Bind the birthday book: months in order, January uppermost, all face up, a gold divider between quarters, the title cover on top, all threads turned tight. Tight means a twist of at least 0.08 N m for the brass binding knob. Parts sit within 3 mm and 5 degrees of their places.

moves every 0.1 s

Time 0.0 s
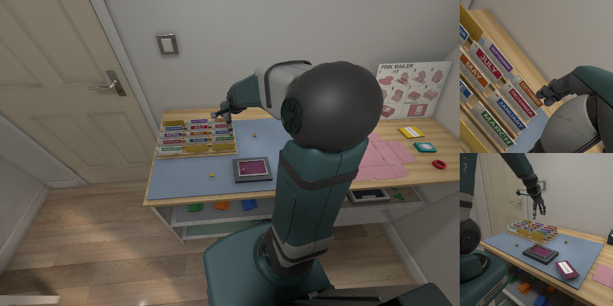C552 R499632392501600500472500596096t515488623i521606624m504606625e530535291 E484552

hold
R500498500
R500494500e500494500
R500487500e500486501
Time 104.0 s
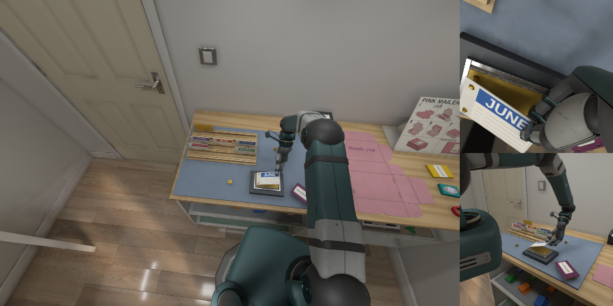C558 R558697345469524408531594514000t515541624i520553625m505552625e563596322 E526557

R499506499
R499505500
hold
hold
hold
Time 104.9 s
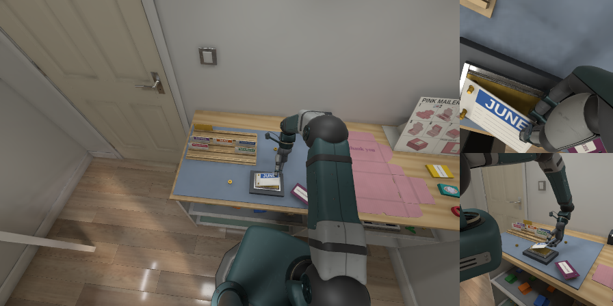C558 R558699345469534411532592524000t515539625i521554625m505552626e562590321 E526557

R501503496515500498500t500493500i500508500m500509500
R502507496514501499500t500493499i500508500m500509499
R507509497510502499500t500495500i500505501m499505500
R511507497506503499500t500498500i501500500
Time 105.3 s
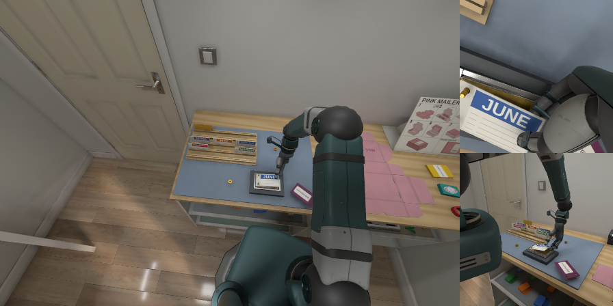C558 R559702344469551420534585541014t515533624i521562625m505561625e563581317 E526557

R515504498504504499500
R517499498504505499500
R515491502508504499500
R512483507512503498500t500499500i500501500m500501500
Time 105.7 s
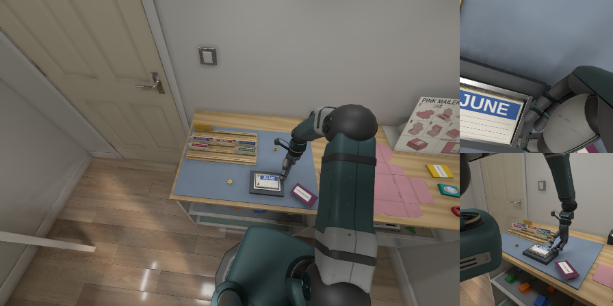C558 R566702344465558427538580545014t515532625i522561625m504561625e568576314 E526557

R505476514515501497500
R496474519516498497500
R483480522515495498500
R471487523513492498500
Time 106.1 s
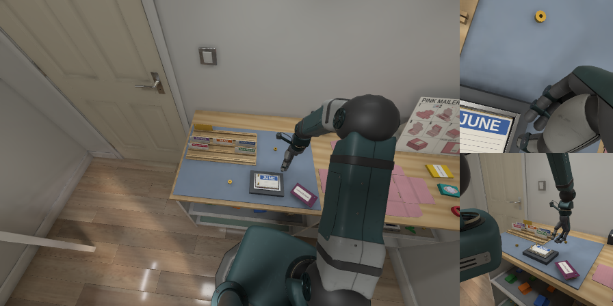C558 R564692352469575441539566564016t515531625i522562625m504562625e565565308 E526557

R464489526513491499500
R460489528514491499500
R458491528514491500500
R458493528514491500500
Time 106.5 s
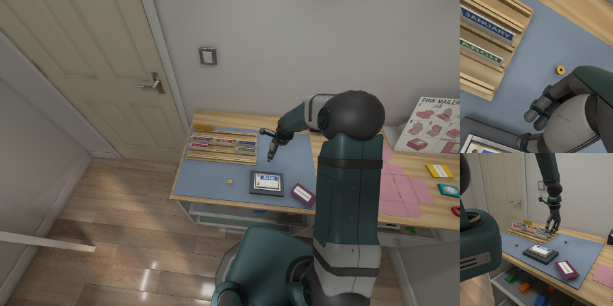C558 R548688364477586454530551581016t515531625i522562625m504562625e555562306 E526557

R458495529515491501500
R458498530515492501500
R458502529515493502500
R458505528515493502500
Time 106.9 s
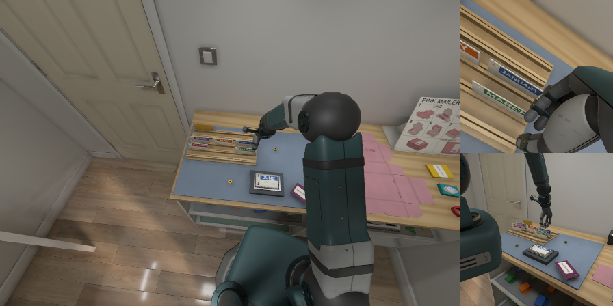C558 R530688378481594471518532593016t515531625i522562625m504562625e546564307 E526557

R458508528515493503500
R459510528515494503500
R460512527515495504500
R463513525514495504500
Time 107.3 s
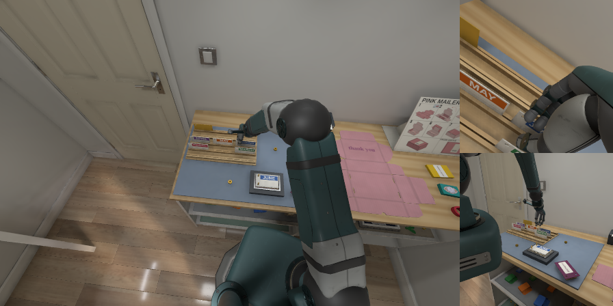C558 R512692391479597490508511599016t515531625i522562625m504562625e538571311 E526557

R471511520511496503500
R479508515507498502500
R489504508504499502500
hold
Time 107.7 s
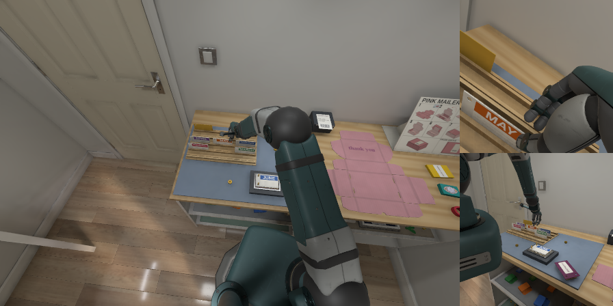C558 R502695398476597501503500600016t515531625i522562625m504562625e534578313 E526557

hold
hold
R500511500500500500500
R500520500
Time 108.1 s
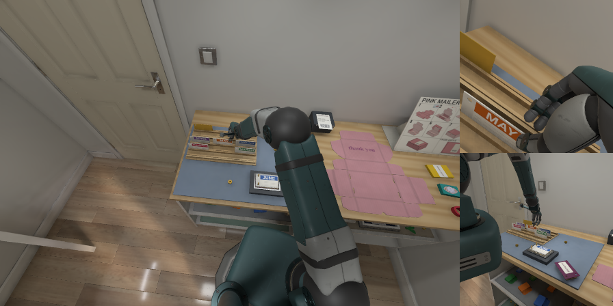C558 R502697398475597501503500600016t515531625i522562625m504562625e533579314 E526557

R500519500
R501512500
R501506499
hold
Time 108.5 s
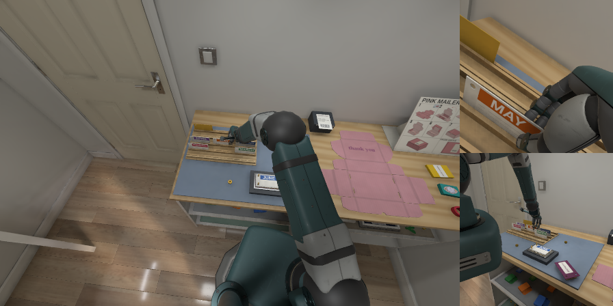C558 R502703398475597501503500600016t515531625i522562625m504562625e533584316 E526557

hold
R500500500t500506500i500496500m500495500
hold
Ri500496500m500495500
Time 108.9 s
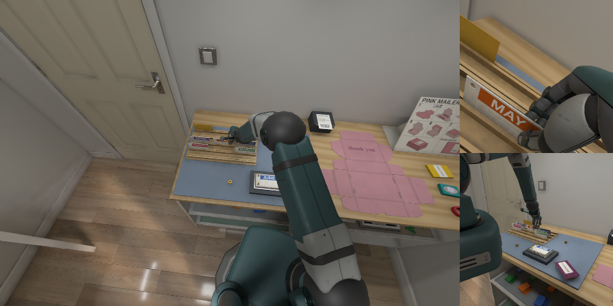C558 R502703398475597501503500600008t515536625i522558625m504558626e533584316 E526557

Rt500505500i500495500m500494500
Rt500505500m500494500
Rt500505500i500495500m500494500
R500498500t500505500i500495500
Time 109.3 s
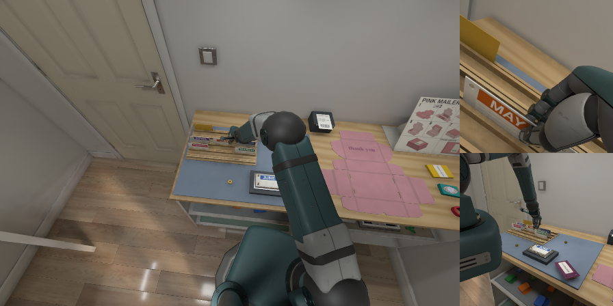C558 R502703398475597501503500600000t515539625i522554626m504553626e533584316 E526557

R500490500t500508497i499496498m500497498
R500481500t501515493i499492496m500495496
R500470500t502521490i498489494m501494495
R502463498499500500500t502519492i499489495
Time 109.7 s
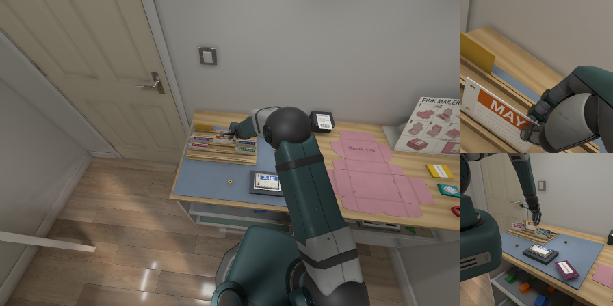C558 R502693398475597501503500600000t515542624i521553625m504552625e534578313 E526557

R507462494495501499500m501493497
R513467488490501497500i500488495
R519481483486502496500
R523494479484503496500
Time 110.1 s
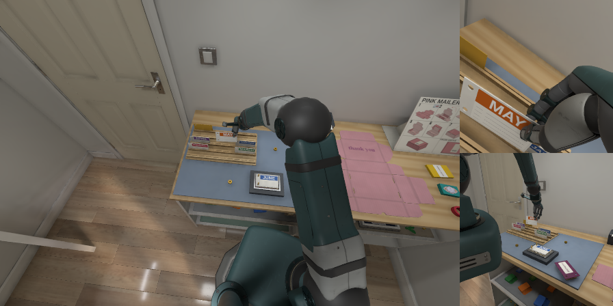C558 R509682391479597486506515599000t516542624i522553625m505552625e537567308 E526557

R525500478482503496500
R526501478482503496500
R526501478482503496500
R526501478481504496500
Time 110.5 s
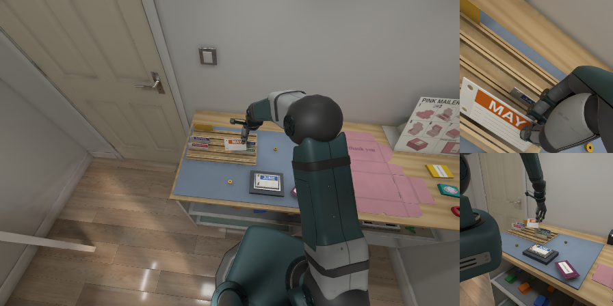C558 R520682381484591462513540591000t516541624i522553625m505552625e541565307 E526557

R526502478481504497500
R526502478482504497500
R526501479482504497500
R526502478482504498500
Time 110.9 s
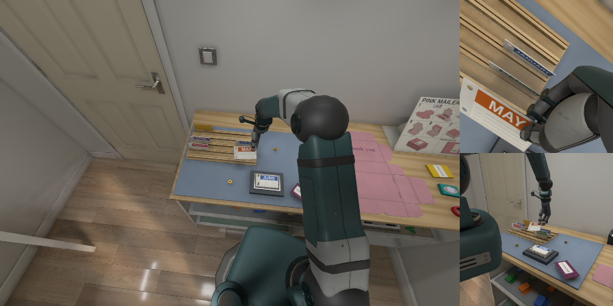C558 R531682370485578440521562575000t516541624i522553625m505552625e545567310 E526557

R525503478482504498500
R526502478482505498500
R526502478482505499500
R525503477482505499500
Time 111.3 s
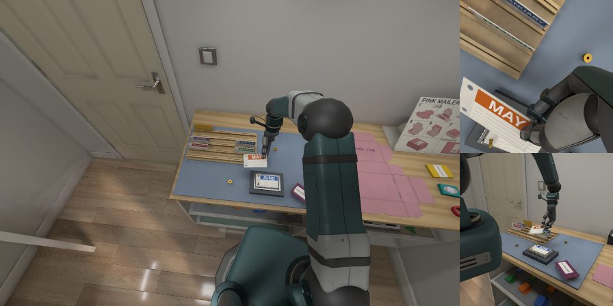C558 R543682360481560422528579554000t516541624i522553625m505552625e551572313 E526557

R524503477482506500500
R524502478482506500500
R524503478483506501500
R522506479483506501500
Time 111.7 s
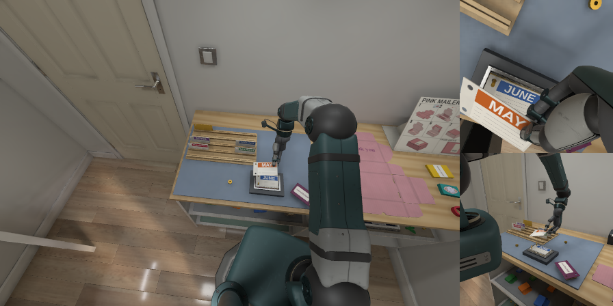C558 R554683349473538411531590529000t516541624i522553625m505552625e558579317 E526557

R517516484484504501500
R511524490486503501500
R505526494489502501500
R501523498493500501500
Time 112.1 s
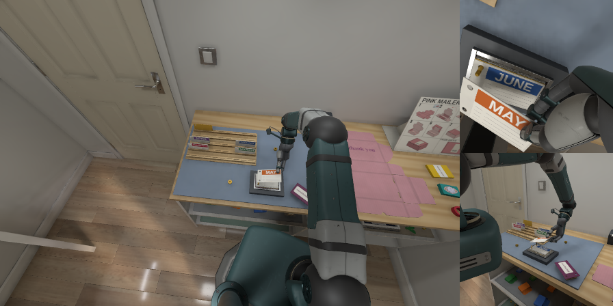C558 R558692345468519407531595509000t516541624i522553625m505552625e563593322 E526557

R500514499
R499505500499500500500
R500500500
hold
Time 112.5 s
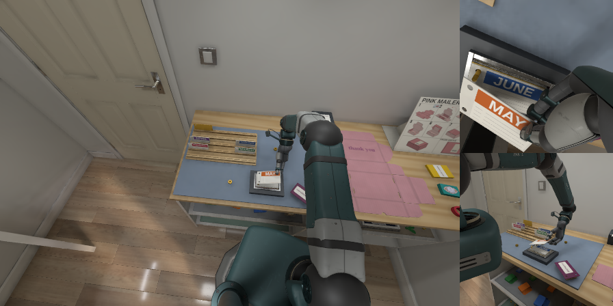C558 R558694345469517407531595507000t516541624i522553625m505552625e563598323 E526557

hold
hold
R500502500502499500500
R501504501503499501500
R501504501
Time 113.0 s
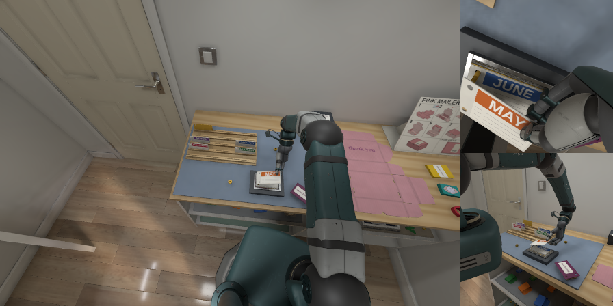C558 R558695345469519407530595510000t516541624i522553625m505552625e563598323 E526557

R500504500
R500504500
R500505500
R501506500
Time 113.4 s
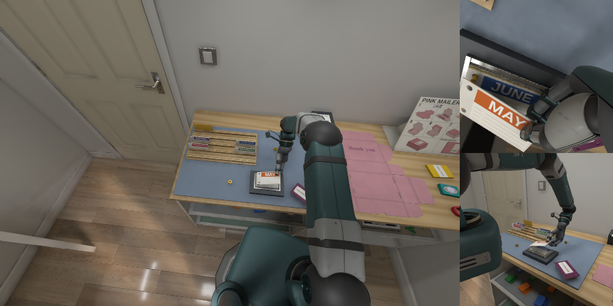C558 R558697345469520407530595510000t516541624i522553625m505553625e563599323 E526557

R501506500t503518493m500492496
R501506500
R500506499
R499506499
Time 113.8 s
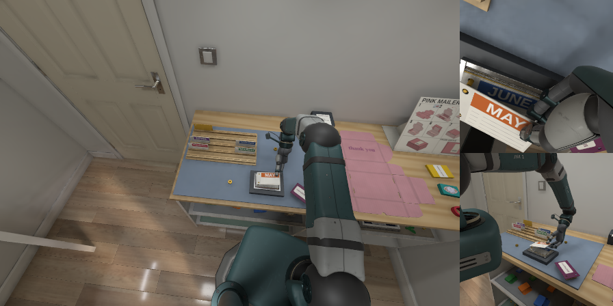C558 R559700345469520407530595510000t516541624i522552625m505553626e563601323 E526557

R499505500
hold
hold
hold
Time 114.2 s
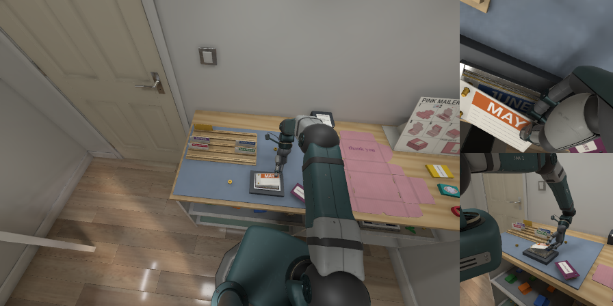C558 R559701345469520407530595510000t516541624i522552625m505553626e563603324 E526557

R499499500504500500500t501510497i499495498m500496498
R499498500509500499500t499500500i500499500m500499500
R500498498513500499500t500498500i500502500m500502500
R500499497515500498500t500496500i500504500m500505500
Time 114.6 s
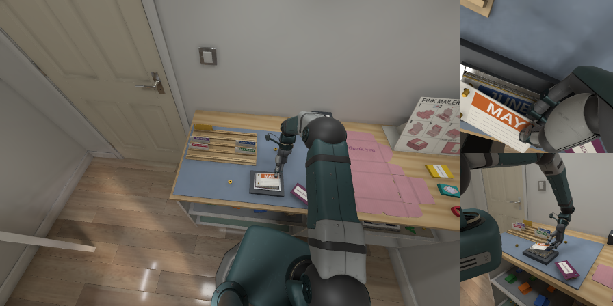C558 R558701345470533411531592524000t515539625i523554625m505554626e563594322 E526557

R501500496515501498500t500494500i500507500m500509500
R503502496513501498500t500493499i499508500m500507499
R507502497509502499500t500496500m500504500
R511501498506503499500i499502501
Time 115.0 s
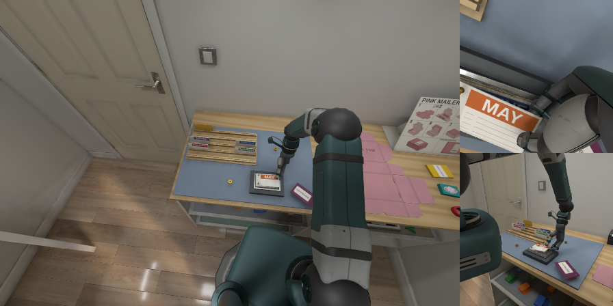C558 R561702344468548418533586538014t515533624i522562625m504561625e564583318 E526557

R515500497504504499500i499500500
R517498498505504499500
R516491502508504499500i500499500
R512483507512503498500t500499500i500501500m500501500
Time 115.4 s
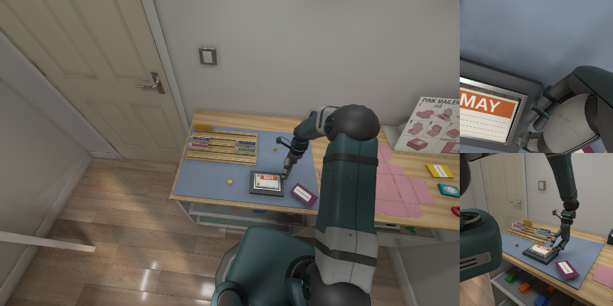C558 R567700344464557426537581545014t516533624i521561625m504561626e568578315 E526557

R505477514515501497500
R496474519516498497500
R480480521514494498500
R465489521511491498500
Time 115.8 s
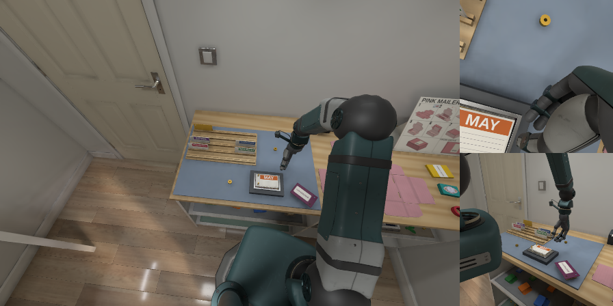C558 R563691353471573439537568564015t515532624i521562625m504562626e565566309 E526557

R456492522510490499500
R453492523511490499500
R452491524512490500500
R452491524512490500500
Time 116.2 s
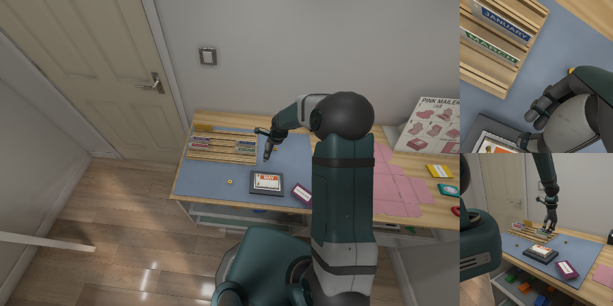C558 R542688364480583448526555579016t515532624i521562625m504562626e553563307 E526557

R452493524512490501500
R451495524512491501500
R451498524512492502500
R451499524513492502500
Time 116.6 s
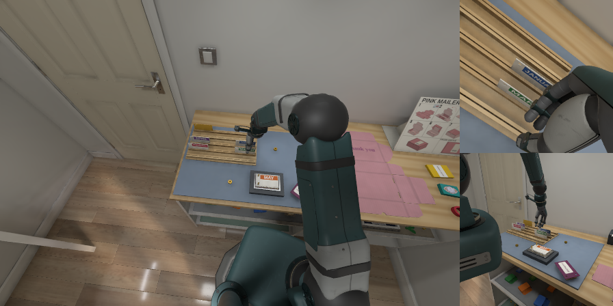C558 R521687375484591462513540591016t515532624i521562625m504562626e543564307 E526557

R451501524513492503500
R452504523512493503500
R452507523511494504500
R452509523512494504500
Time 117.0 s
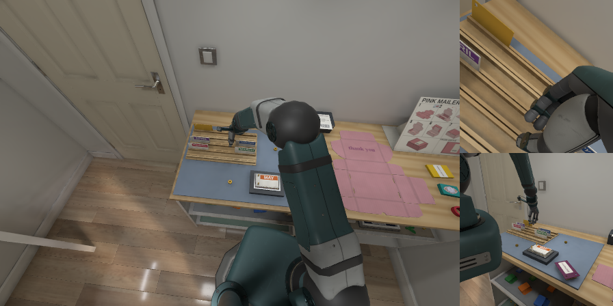C558 R500689386483596476501524597016t515532624i521562625m504562626e533570309 E526557

R452509524512494505500
R453510524511495505500
R454511523511495505500
R457511521511496505500
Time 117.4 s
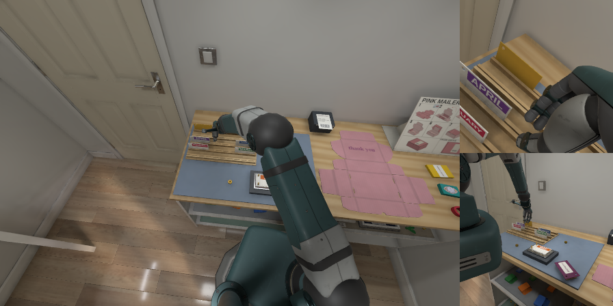C558 R479693396478597491491508599016t515532624i521562625m504562626e525581312 E526557

R465508517509497504500
R476506513506498503500
R487503507504499502500
hold
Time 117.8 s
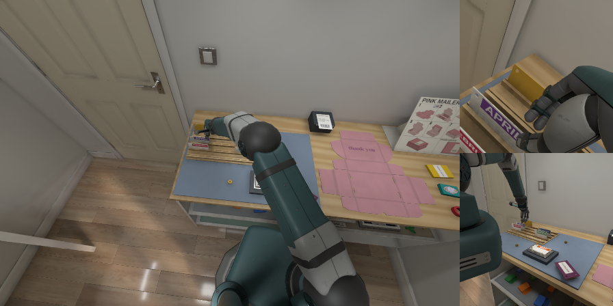C558 R470695401474597497488500599016t515532624i521562625m504562626e520589313 E526557

hold
hold
R501511499
R502520499
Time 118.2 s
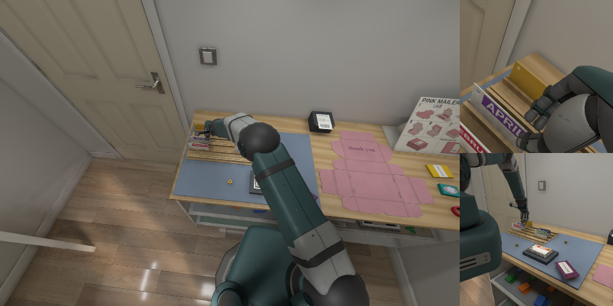C558 R470698401474597497488500599016t515532624i521562625m504562626e520590313 E526557

R501518500
R501512500
R501506499
hold
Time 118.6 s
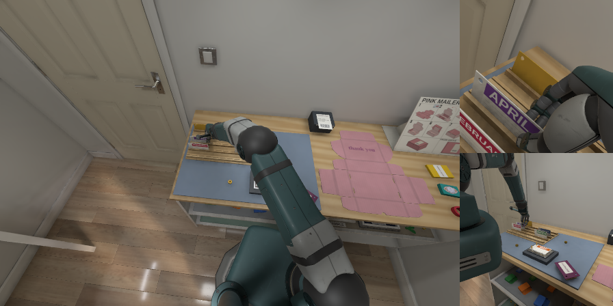C558 R470703401474597497488499599016t515532624i521562625m504562626e519594314 E526557

R500500500
Rt500505500i500496500m500494499
hold
Rt500505500i500496500
Rt500505500i500495500m500495500
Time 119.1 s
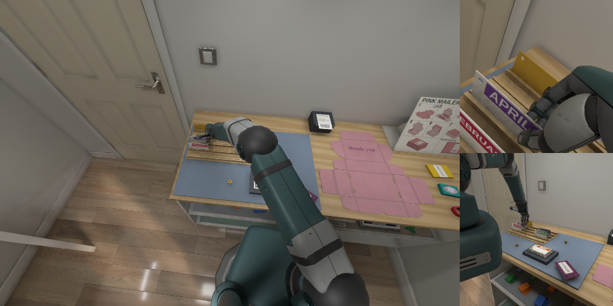C558 R470703401474597497488500599007t516536625i521558625m504557625e519594314 E526557

Rt500505500
Rt500505500i500495500m500496500
R500498500t500505500i500495500m500496500
R500491500t500507497i500496498m500499499
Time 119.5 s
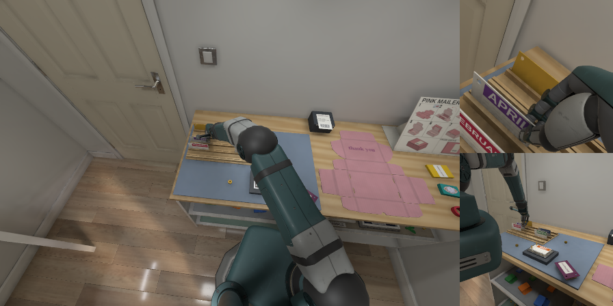C558 R470702401474597498488499599000t516540625i521555626m504553625e519594314 E526557

R500482500t501514494i499491496m500497498
R501471499t502520491i499488494m500496497
R502464499499500500500
R507462495496501499500i499488495m500494497
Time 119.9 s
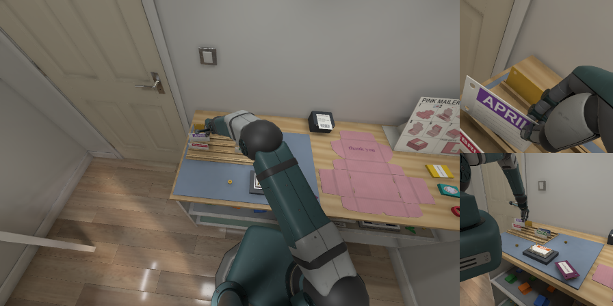C558 R471691401474597497489500599000t516542624i521554625m504553625e521586312 E526557

R515465490493502497500
R526479484489502495500
R534493480485503493500
R537500478483504493500
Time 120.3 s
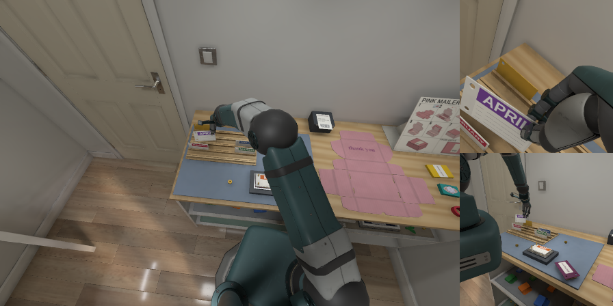C558 R481681394481597483493516599000t516542624i521554625m504553625e525575309 E526557

R538501478483504493500
R538501477483504494500
R538501477484505494500
R538502477483505494500
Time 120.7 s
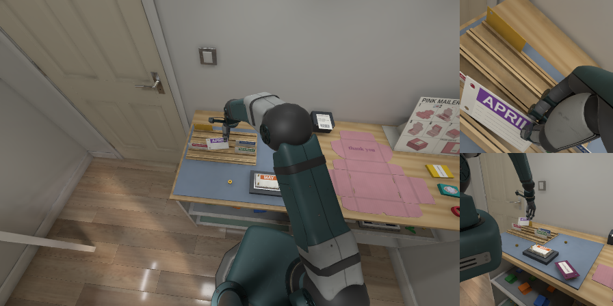C558 R498681383488591462502539592000t516542624i521554625m504553625e531571309 E526557

R539502478483505495500
R539502478483505495500
R538502478483506496500
R538502478483506496500
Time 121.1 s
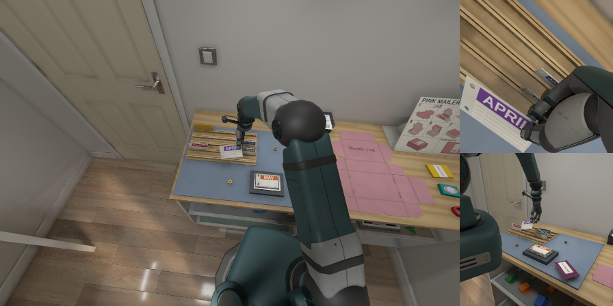C558 R515682373490580441513560579000t516542624i521554625m504553625e537571310 E526557

R538502478483506496500
R537503478483506497500
R536503478483507497500t501517493i499488495
R536503478483507498500
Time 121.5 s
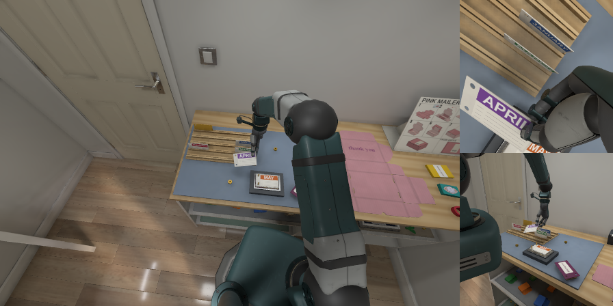C558 R531682362486564424524577560000t516542624i521554625m504553625e545573313 E526557

R535502478483507498500
R535503478484508499500
R534503478484508499500
R533504479484508500500
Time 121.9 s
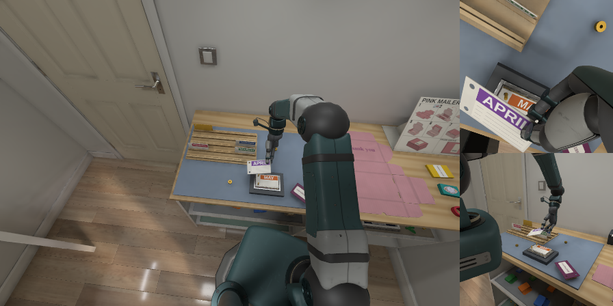C558 R547682352477544413531588536000t515542624i521554625m504553625e554578316 E526557

R531506481484508500500
R523516485485506501500
R514525490487504501500
R506526495490502501500
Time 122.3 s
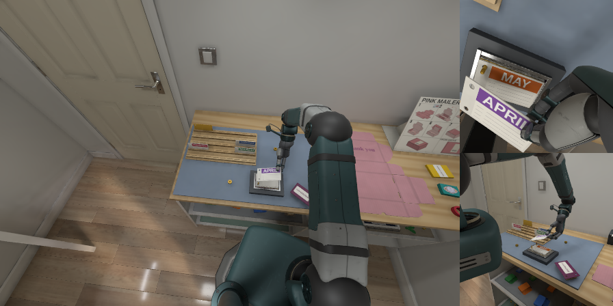C558 R558688346468523408532594513000t515542624i521554625m504553625e562590321 E526557

R501522498494500500500
R499512499497500500500
R499504500
hold
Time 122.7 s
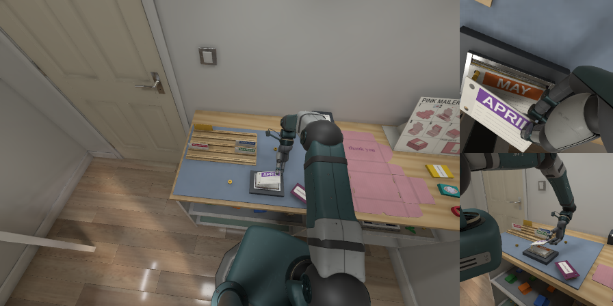C558 R558694345467517407532595507000t515542624i521554625m504553625e563598323 E526557

hold
R500499500503499501500
R500499501505498501500
R500501501
